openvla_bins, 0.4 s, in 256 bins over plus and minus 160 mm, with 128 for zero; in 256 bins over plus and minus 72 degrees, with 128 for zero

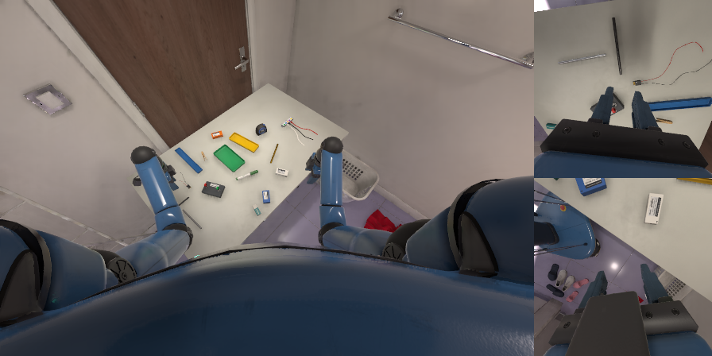R 204 -13 852, -16 46 88, 0 -89 46, 62. L -438 28 833, 0 47 88, -49 -77 41, 34. Base. Camera 917, 0 -46 -89

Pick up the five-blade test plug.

72 133 132 125 97 81 168 125 119 146 128 148 168 93 128 128 128
